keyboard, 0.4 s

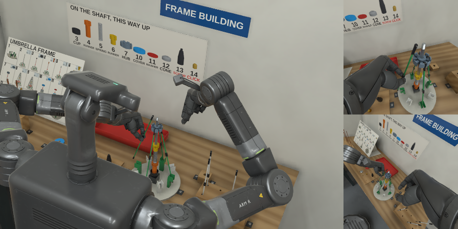R 90 824 1108, -30 95 0, 2 0 100, 5, tips 15 33 124, 15 61 126, 6 43 74, -10 40 66, -22 39 60. L -44 1040 1267, 46 88 -13, -33 4 -94, 0, tips 15 -37 124, 16 -53 126, 6 -44 65, -10 -42 57, -22 -42 52. Base. Camera 1247, 4 59 80, 100 -6 0

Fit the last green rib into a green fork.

R> x1 L> d4 f5 k1 e2 l1
